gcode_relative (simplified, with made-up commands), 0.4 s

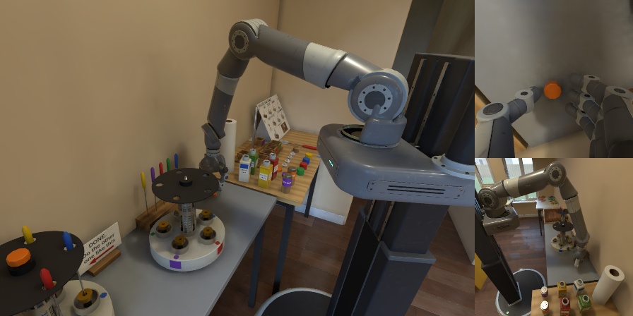R 507 -331 40, 0 1 -100, 78 62 0, 44, tips 0 -34 176, 30 33 178, 0 32 178, -30 33 178. Base. Camera 369 643 677, 3 -90 -44, -100 -6 5

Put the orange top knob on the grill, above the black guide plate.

G91 G1 X0.3 Y0.0 Z-13.2 A0.0 B0.0 C0.0 S44.1
